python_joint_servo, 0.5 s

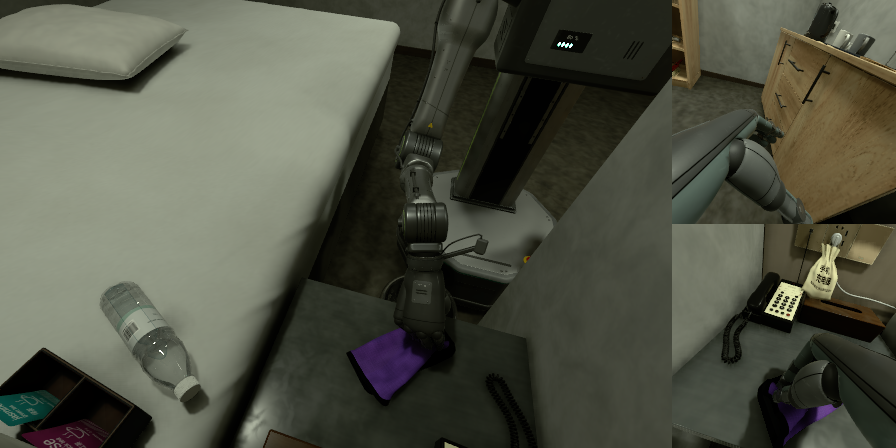R joints 23 8 87 20 -70 19, 702 -191 28, -1 37 -93, 100 -8 -4, 0, tips 18 47 150, 19 64 150, 8 53 75, -12 51 66, -26 50 60. L joints -16 18 132 -22 -72 117, 471 460 117, 81 -7 -59, -1 -100 10, 114, tips 18 13 147, 25 -124 148, 5 -124 149, -15 -125 145, -33 -123 122. Torso joints 517. Camera 1041 -340 670, -66 -15 -74, -27 96 5
right.servo_j([0.393, 0.134, 1.521, 0.346, -1.223, 0.323])
right.gripper.move(0.000)
right.move_thumb(0.018, 0.047, 0.150)
right.move_index(0.019, 0.064, 0.150)
right.move_middle(0.008, 0.053, 0.075)
right.move_ring(-0.012, 0.051, 0.066)
right.move_little(-0.026, 0.050, 0.060)
left.servo_j([-0.287, 0.309, 2.301, -0.390, -1.261, 2.036])
left.gripper.move(0.114)
left.move_thumb(0.018, 0.013, 0.147)
left.move_index(0.025, -0.124, 0.148)
left.move_middle(0.005, -0.124, 0.149)
left.move_ring(-0.015, -0.125, 0.145)
left.move_little(-0.033, -0.123, 0.122)
torso.move(0.517)

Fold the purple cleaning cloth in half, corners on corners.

right.servo_j([0.389, 0.129, 1.518, 0.341, -1.215, 0.320])
right.move_thumb(0.020, 0.074, 0.141)
right.move_index(0.023, 0.041, 0.141)
